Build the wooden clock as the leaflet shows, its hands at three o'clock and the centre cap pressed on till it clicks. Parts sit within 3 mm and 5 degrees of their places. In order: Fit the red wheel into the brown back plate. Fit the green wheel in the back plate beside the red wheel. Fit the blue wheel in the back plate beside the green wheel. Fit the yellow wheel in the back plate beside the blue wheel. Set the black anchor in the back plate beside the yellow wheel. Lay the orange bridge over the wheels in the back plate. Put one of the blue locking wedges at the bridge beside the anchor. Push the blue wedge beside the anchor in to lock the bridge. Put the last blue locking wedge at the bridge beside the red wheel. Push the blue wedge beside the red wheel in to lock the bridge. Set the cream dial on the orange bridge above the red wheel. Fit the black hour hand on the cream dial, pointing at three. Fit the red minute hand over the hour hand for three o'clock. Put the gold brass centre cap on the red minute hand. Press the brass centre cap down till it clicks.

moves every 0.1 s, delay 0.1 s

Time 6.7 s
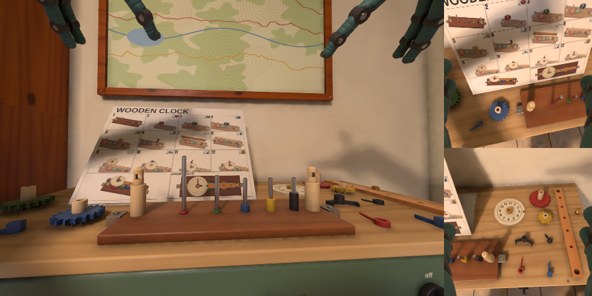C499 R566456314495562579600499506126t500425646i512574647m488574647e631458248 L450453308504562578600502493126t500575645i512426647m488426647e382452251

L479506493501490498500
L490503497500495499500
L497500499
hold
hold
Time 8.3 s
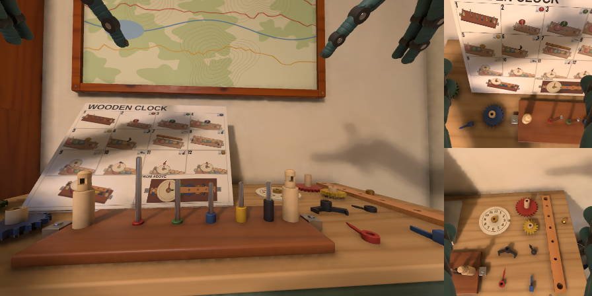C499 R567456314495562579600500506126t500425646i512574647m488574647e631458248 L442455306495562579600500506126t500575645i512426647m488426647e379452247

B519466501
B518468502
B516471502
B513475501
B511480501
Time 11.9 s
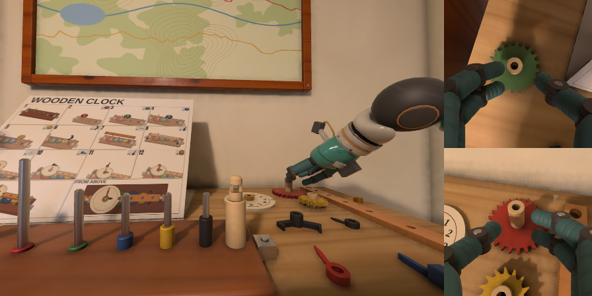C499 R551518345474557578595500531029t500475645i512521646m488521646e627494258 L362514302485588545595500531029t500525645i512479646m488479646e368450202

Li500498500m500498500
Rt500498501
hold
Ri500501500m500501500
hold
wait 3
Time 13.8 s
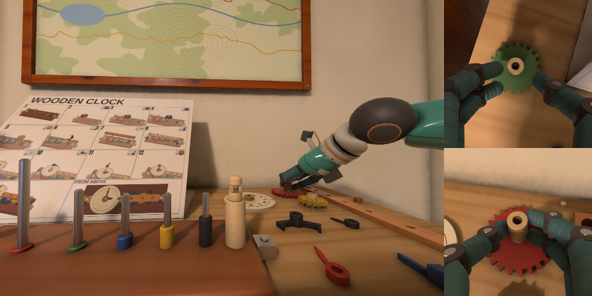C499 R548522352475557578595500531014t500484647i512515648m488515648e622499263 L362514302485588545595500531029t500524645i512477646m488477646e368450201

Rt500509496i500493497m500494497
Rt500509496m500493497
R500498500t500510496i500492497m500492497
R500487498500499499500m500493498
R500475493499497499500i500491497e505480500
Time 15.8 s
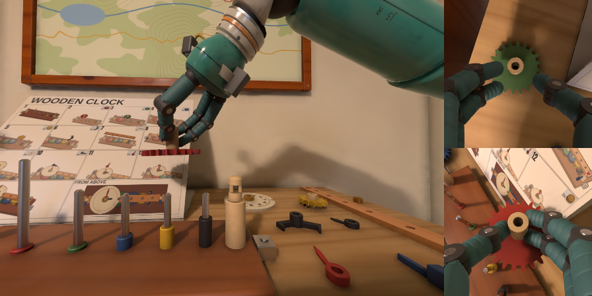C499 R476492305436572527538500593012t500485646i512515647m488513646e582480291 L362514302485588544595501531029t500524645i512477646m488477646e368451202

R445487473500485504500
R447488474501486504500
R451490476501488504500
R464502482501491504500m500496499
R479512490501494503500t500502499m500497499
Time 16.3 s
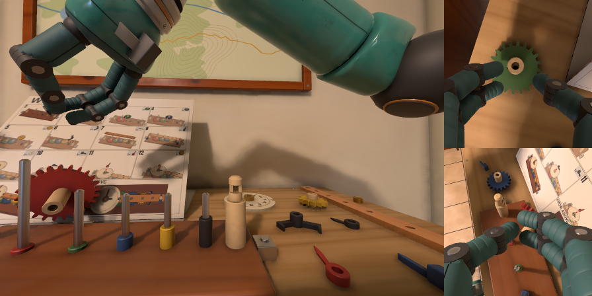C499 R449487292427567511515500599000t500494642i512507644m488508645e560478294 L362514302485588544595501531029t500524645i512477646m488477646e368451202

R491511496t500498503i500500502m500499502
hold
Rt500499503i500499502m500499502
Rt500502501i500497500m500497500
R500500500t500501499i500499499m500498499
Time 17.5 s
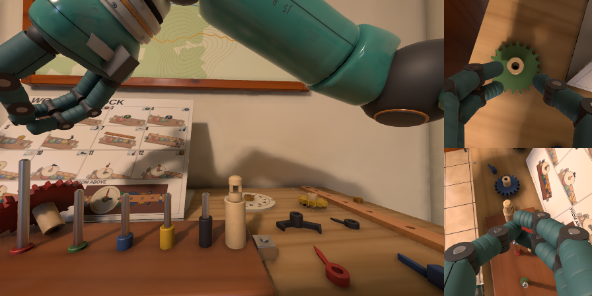C499 R447490290426566509513500599000t500494645i512504646m488504647e558481293 L362514302485588544595500531029t500524645i512477646m488477646e368451202

R501504503493505500500t500497500i500503500m500503500
R503507505485510501500t500491500i500510500m500510500
R504510507478516502500t500488500i500513500m500514500
R505512508473520501500t500490501i500511501
R505511508470522501500
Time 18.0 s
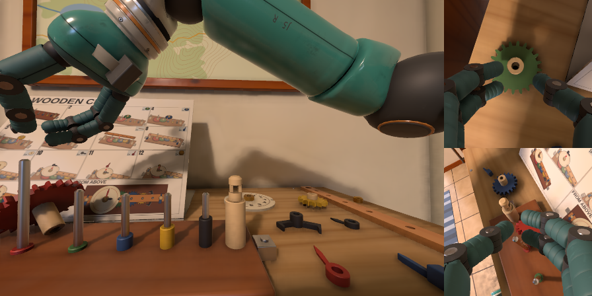C499 R448494293426568505534530589014t500484645i512515646m488515646e559486293 L362514302485588544595500531029t500524645i512477646m488477646e368451202

R504511508468523501500
R504511507468523500500
R504510508468524499500t500499500i500501500
R504510507469524498500
R504511508469524498500
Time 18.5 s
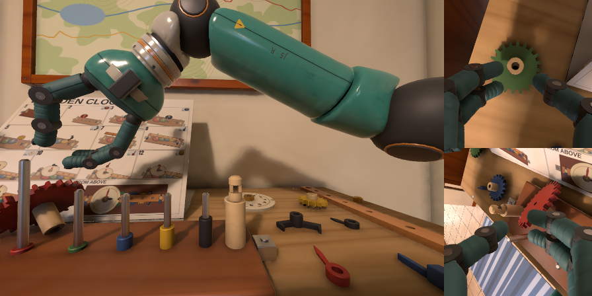C499 R451500297428569497563569535019t500481646i512518647m488518647e560492292 L362514302485588544595500531029t500524645i512477646m488477646e368451202

R505512508469523498500
R505512508472521497500
R504511508478516497500
R503509507485511498500
R502506503492506499500
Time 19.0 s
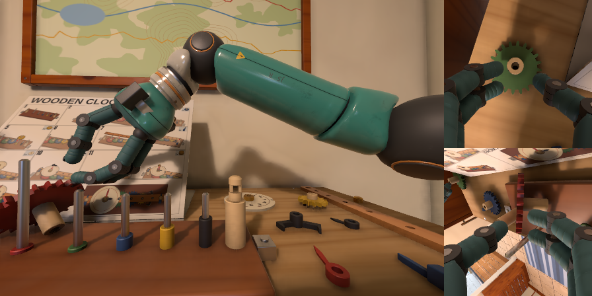C499 R453506301428569489569569480020t500481646i512518647m488518647e561497292 L362514302485588544595500531029t500524645i512477646m488477646e368450202

R501502501
hold
hold
R494504499
R487509498501501499500
R485511498
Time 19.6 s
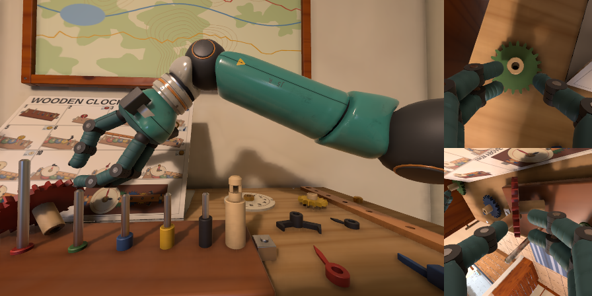C499 R451508301428569489569568477020t500481646i512518647m488518647e559498291 L362514302485588544595501531029t500524645i512477646m488477646e367451202

R488510498
R490509499
R491509499
R494506499
Rt500505500i500495500m500496500
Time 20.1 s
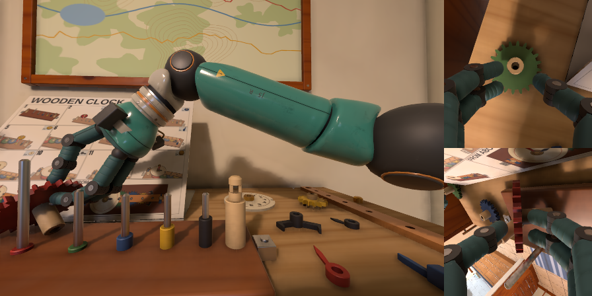C499 R445513300429570490570568477020t500481646i512518647m488518647e555499291 L362514302485588544595501531029t500524645i512477646m488477646e368451202

Rt500506500m500495500
Ri500495500m500495500
Rt500506500i500494500m500495500
Rt500506500i500494500m500495500
Rt500506500i500494500m500495500
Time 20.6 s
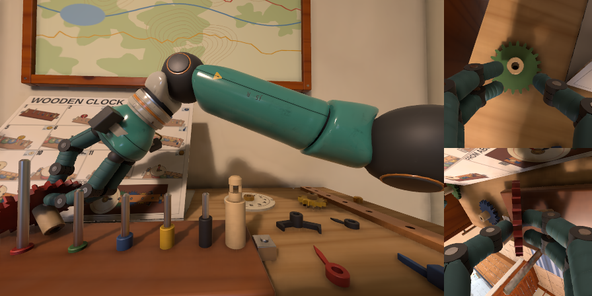C499 R445513300429570490570568477007t500488646i512512647m488512647e555499291 L362514302485588544595500531029t500524645i512477646m488477646e368451202

Rt500502499i500498499m500499499
Rt500506497i500495498m500496498
Rt500511494i500491495m500492496
Rt500514493i500489495m500490496
R500499500
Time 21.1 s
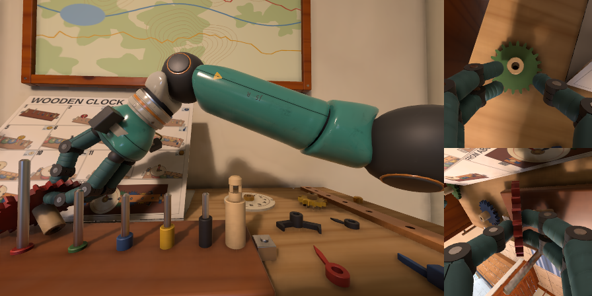C499 R445513300429570490570568477003t500490646i512510647m488511646e555499291 L362514302485588544595500531029t500524645i512477646m488477646e368451202

R500496500m500490496
R500491501
R500482502
R500471503
R500459504499501500500
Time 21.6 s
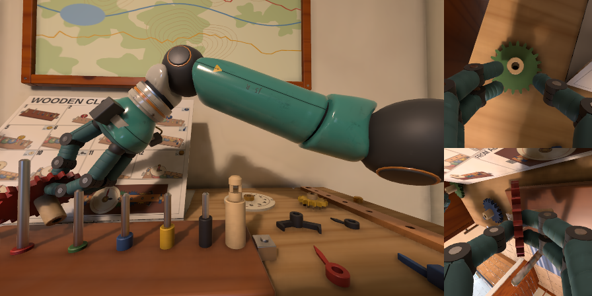C499 R445507301429570490570568477003t500490645i512510647m488511646e554494292 L362514302485588544595500531029t500524645i512477646m488477646e368450202

R500452504496503501500
R501465502486512501500
R502481500477521501500e501499500 L502499500500501500500
R503490500472524501500 L511493499499505499500
R503492499471524502500 L522485497498510498500
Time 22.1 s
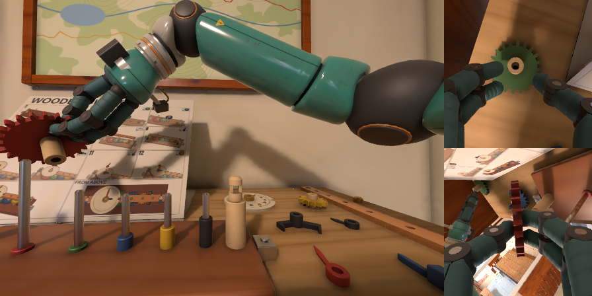C499 R446490302426566489561559447003t500490645i512510647m488511646e553488293 L363514302486588544596500529029t500524645i512477646m488477646e368450202

R503492498470524502500 L534477495497518497500
R503493498469523501500 L543471494497525496500
R504493498469522501500 L547469493498530495500
R504494498469522501500 L547470494499533494500
R504495498469521501500 L546470494502535493500
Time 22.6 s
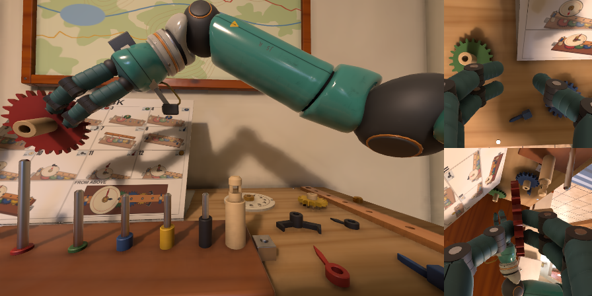C499 R448486301419558488526516405003t500490645i512510647m488511646e556491292 L384500299510590542599495488029t500524645i512477646m488477646e368449200

R504494498468521501500 L544471494505535492500
R504494498467520500500 L543471494508534492500
R504495497467519500500 L543472495510533492500
R504495497467518500500e505510498 L545472495512531491500
R505495497467518500500e505511498 L546471494514530491500
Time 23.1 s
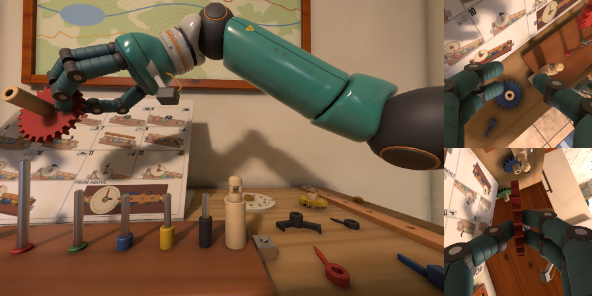C499 R450482300414550486489457410003t500490645i512510647m488511646e560495292 L409484295547581535571489431030t500524645i512477646m488477646e367451203

R505495497466518500500 L547470494515527491500
R506495497466517500500 L546471494515523491500
R506495496467515501500 L538476495512517493500
R506495496468514501500 L527483496507510496500
R506495495474511500500 L514491498503504498500
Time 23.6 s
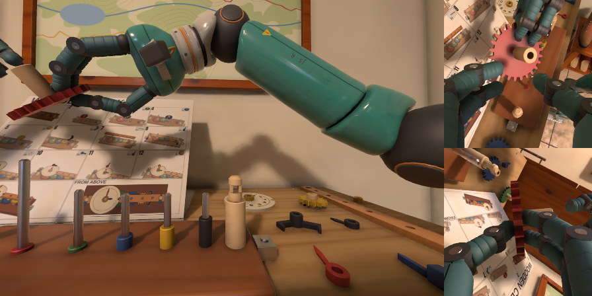C499 R453479298410540485468414459003t500490645i512510647m488511646e564500291 L433469292570565528536502407030t500524645i512477646m488477646e367453209

R505495496481508500500 L504497500501501499500
R503497498489504500500
hold
R500500500
L500500500
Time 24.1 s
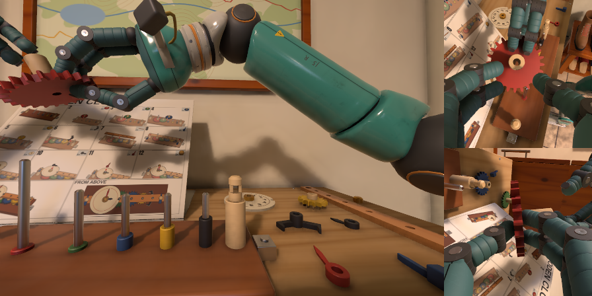C499 R454478297408537485465408484003t500490645i512510647m488511646e565501290 L435467292572564528534503406030t500524645i512477646m488477646e367453210

L501501500
L505505502502500498500
L509510504504500496500
L512512505504500497500
L514512505502500498500
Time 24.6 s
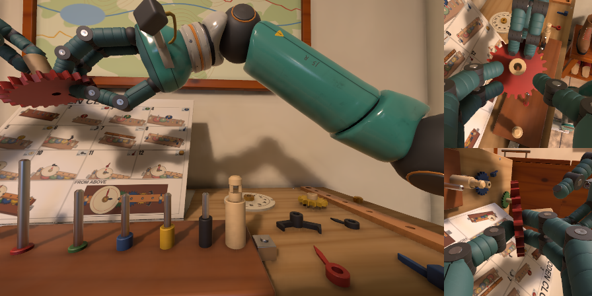C499 R454478297408537485465408484003t500490645i512510647m488511646e565501290 L438471294574560530534506406030t500524645i512477646m488477646e367453209

L514511505501500499500
L512509505
L507505503
hold
hold
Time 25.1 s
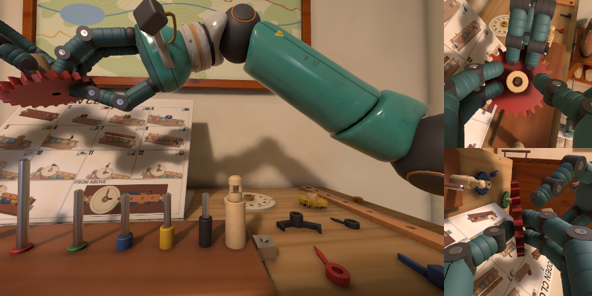C499 R454478297408537485465408484003t500490645i512510647m488511646e565501290 L443474295575559531534506406030t500524645i512477646m488477646e366455212

Lt500497500i500503500m500503500
Lt500496500i500504500m500504500
Lt500496500i500504500m500504500
Lt500496500i500504500m500504500
Lt500496500i500504500m500504500
Lt500496500i500504500m500504500
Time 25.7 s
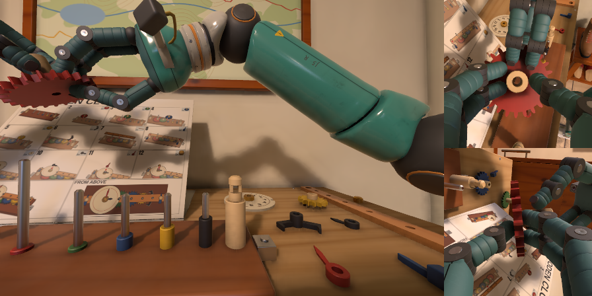C499 R454478297408537485465408484003t500490645i512510647m488511646e565501290 L443474295575559531534506406020t500519645i512482646m488482646e366455212

Lt500496500i500504500m500504500
Lt500496500i500504500m500504500
Lt500501500i500504500m500499500
Li500504500m500499500
Lt500499500i500500499m500502500
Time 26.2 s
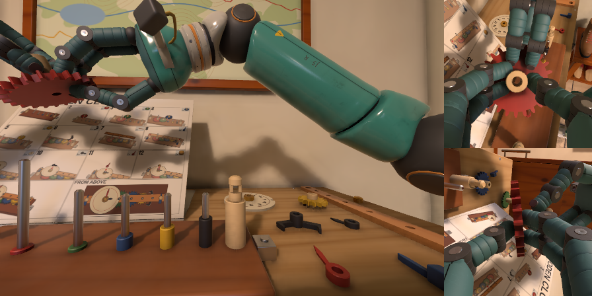C499 R454478297408537485465408484003t500490645i512510647m488511646e565501290 L443474295575559531534506406013t500516646i512487647m488484647e366455212

Lt500494499i500502499m500505499
Lt500492497i500503498m500506498
Lt500494498i500504499
Lt500494498i500505499m500506498
Lt500493497i500506498
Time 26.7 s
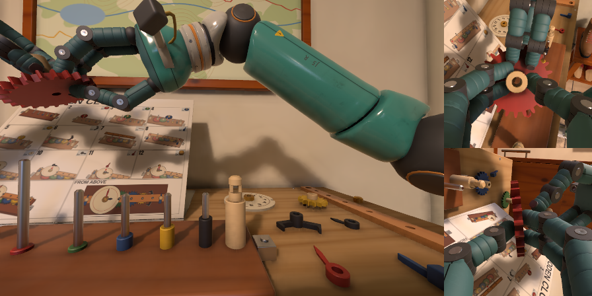C499 R454478297408537485465408484003t500490645i512510647m488511646e565501290 L443474295575559531534506406011t500515645i512488646m488485647e366455212

Lm500507498
Lt500492497
Rt500512495i500489495m500489496
Rt500509497i500491497m500492497 Lm500508497
Rt500503499i500497499m500497499
Rt500499500i500501500m500501500 Lt500492497i500506498
Rt500498500i500502500m500502500
Rt500497500i500503500m500503500 Lt500491497
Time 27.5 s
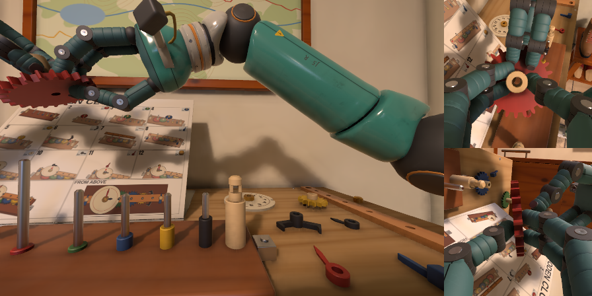C499 R454478297408537485465408484006t500489646i512511647m488512647e565501290 L443474295575559531534506406011t500515645i512488646m488485647e366455212

Rt500496500i500504500m500504500
Rt500493500i500507500m500507500 Lm500508497
hold
Ri500503500m500503500 Li500507497
Lt500491496
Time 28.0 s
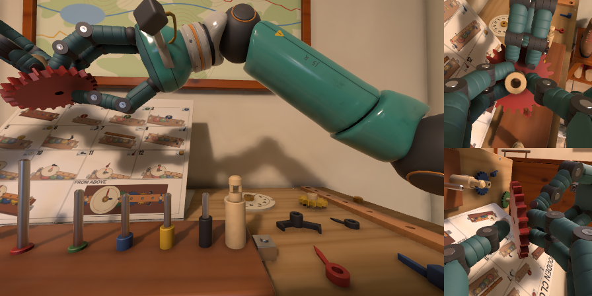C499 R454478297408537485465408484020t500481646i512518647m488518647e565501290 L443474295575559531534506406010t500514645i512488646m488486646e366455212

R502499500 Li500508497
R510496501
R518493503
R521491503
R521493504501500499500t500497500i500503500m500503500
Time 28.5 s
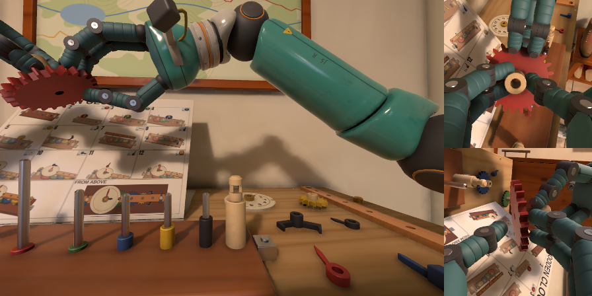C499 R459476297408537485465408484021t500481646i512518647m488519647e570500290 L443474295575559531534506406009t500514645i512488646m488486646e366455212

R522500506507497498500
R524508509514494496500
R531514512523490494500
R538517514529485492500e519496497
R539518515532482490500e517494497 L501503499499501503500
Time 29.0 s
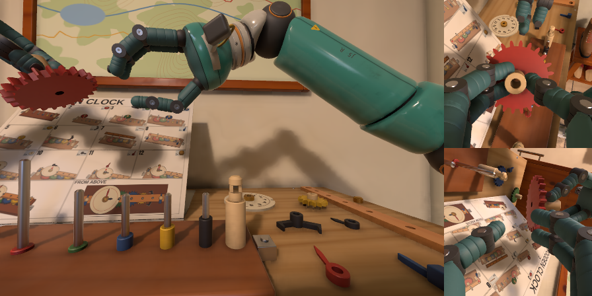C499 R474479302413547486463418456026t500478646i512521647m488522647e580499289 L443474295575559531534506406009t500514645i512488646m488486646e366455212

R536516514532480490500e515491498 L501507498497501506500
R534515513531478490500e513489499 L502509497496501510500
R533515513530476489500e511489499 L503512496495501513500
R532514513529475489500 L504513496494501514500
R531514512528474489500 L503514495494502515500
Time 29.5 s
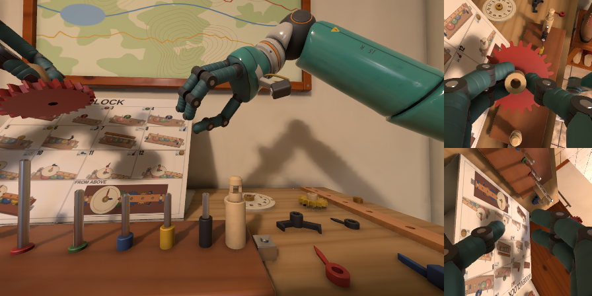C499 R494488310429570488481465408027t500478646i512521647m488522647e587494288 L444480294564572525531505405009t500514645i512488646m488486646e367458221

R530514511526472489500 L503515495493502515500
R529513511524471489500 L503514496493501515500
R529514512523470488500e510484499 L503513497494501514500e508499525
R530514512521468488500e513481497 L503512496495501513500
R531513511519467488500e515477496 L503509496496501510500
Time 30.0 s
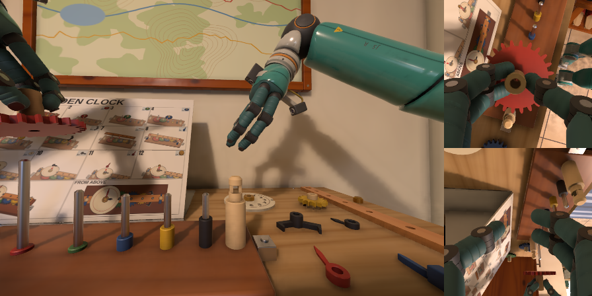C499 R511496316451587492531509405027t500478646i512521647m488522647e592486287 L446488291543589514527501404009t500514645i512488646m488486646e370459234

R530514512518467488500e515474494 L502506498497501507500
R531516512516466487500e513477495 L501504499
R532514513514465487500e511480495
R534517513512464486500e510482495
R536516514510464486500e509486494
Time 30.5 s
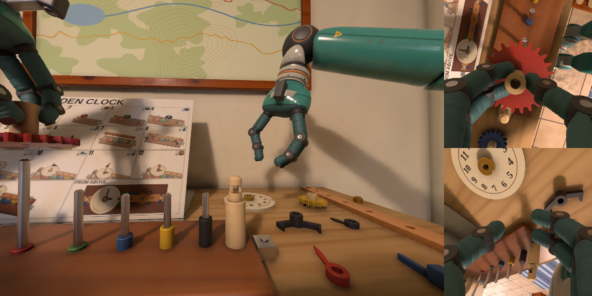C499 R529505323476597496583518448027t500478646i512521647m488522647e599474284 L446490290535593510526500404009t500514645i512488646m488486646e372459238

R539518515508464487500e509491494
R540520515506467487500e510491493 L500501500500500501500
R533520512503475490500e509496494
R522517509501485494500
R511511504 L500500500
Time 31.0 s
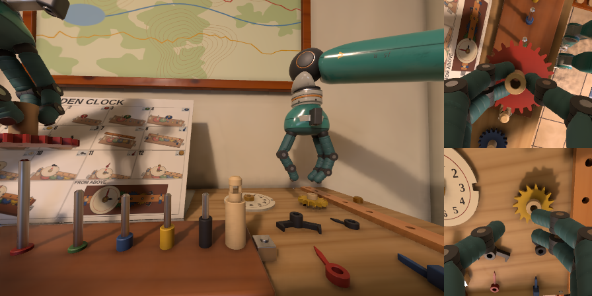C499 R548515330499600500600501502027t500478646i512521647m488522647e603472281 L446490290534593510526501404009t500514645i512488646m488486646e372459238

R504504501501498499500
R500500500
hold
hold
hold
L501505500502500501500
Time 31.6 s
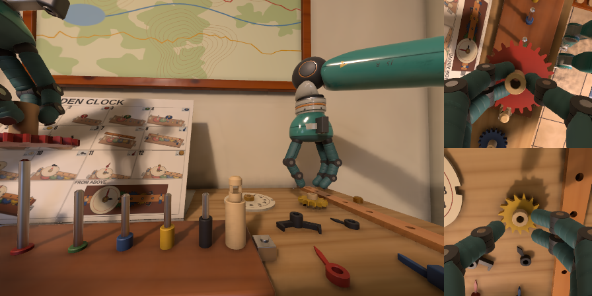C499 R550517331500600501600500506027t500478646i512521647m488522647e604472281 L446490290535593510526501404009t500514645i512488646m488486646e372459238

L502509500503500501500
L501510500502500501500
L500508500501500501500
L500507500
L500506500
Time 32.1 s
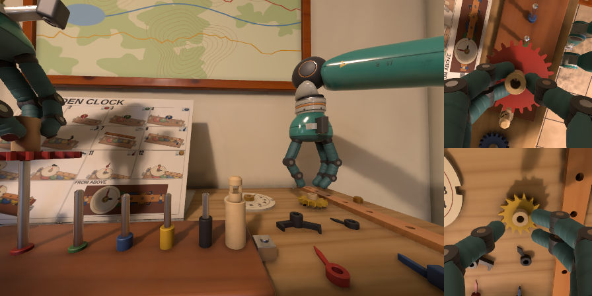C499 R550517331500600501600500506027t500478646i512521647m488522647e604472281 L447495290533594513526504404009t500514645i512488646m488486646e371460237

hold
L500501500
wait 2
L500509500
L500519500
L500525500
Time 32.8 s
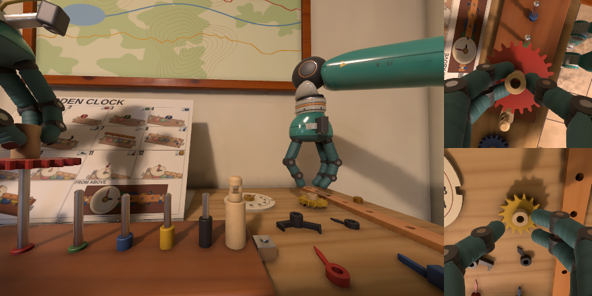C499 R550517331500600501600500506027t500478646i512521647m488522647e604472281 L447498290533594513526504404009t500514645i512488646m488486646e371461237

L500526500
L501527500
L501526500
L501524500
L501521501
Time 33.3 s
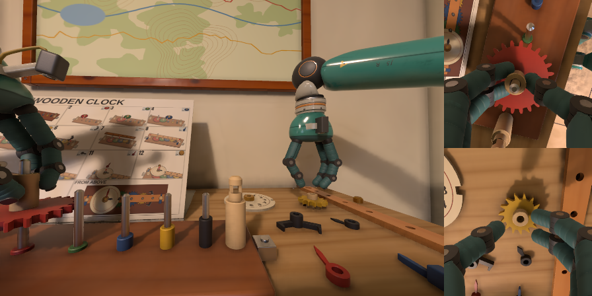C499 R550517331500600501600500506027t500478646i512521647m488522647e604472281 L447512290533594513526504404009t500514645i512488646m488486646e369466236

L501515501
L501509500
L501504500
hold
hold
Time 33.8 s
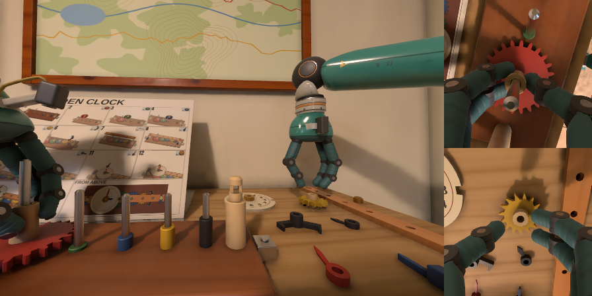C499 R550517331500600501600500506027t500478646i512521647m488522647e604472281 L447518290533594513526504404009t500514645i512489646m488486646e369468236

Lt500493498i500506498m500505499
Lt500498499i500502499m500502499
Lt500501500i500499500m500499500
Lt500502500i500498500m500498500
Lt500503500i500496500m500497500
Lt500503500i500496500m500496500
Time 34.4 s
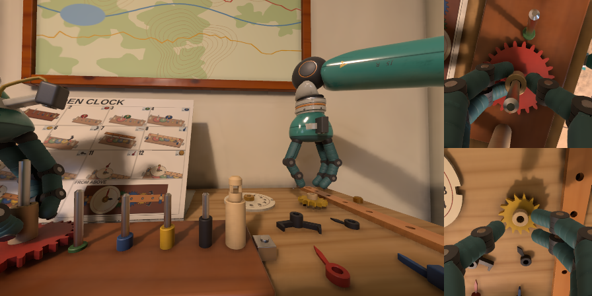C499 R550517331500600500600500506027t500478646i512521647m488522647e604472281 L447518290533594513526504404014t500517645i512487646m488484646e369468236

Lt500503500
Li500496500m500498500
hold
Lt500501500
hold
